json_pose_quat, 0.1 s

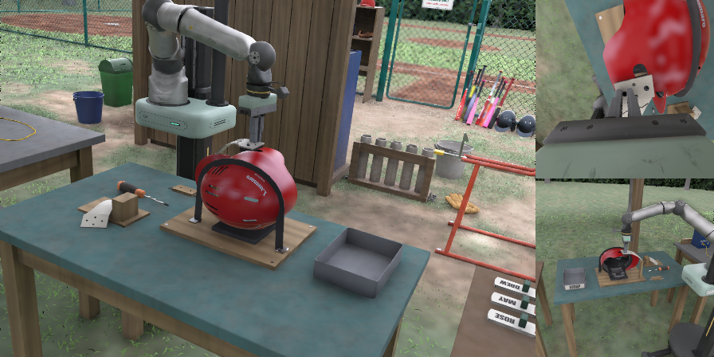R 331 552 252, -1 1 -100, 99 -16 -1, 8. Base. Camera 1489 1198 656, -83 -43 -37, -49 87 8
{"arm": {"position": [0.331, 0.552, 0.252], "rotation": [0.004, -0.762, -0.647, 0.000], "gripper": 0.008}, "base": [0.000, 0.000, 0.000]}

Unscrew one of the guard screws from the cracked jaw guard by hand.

{"arm": {"position": [0.331, 0.551, 0.253], "rotation": [0.000, -0.823, -0.568, -0.001], "gripper": 0.018}}
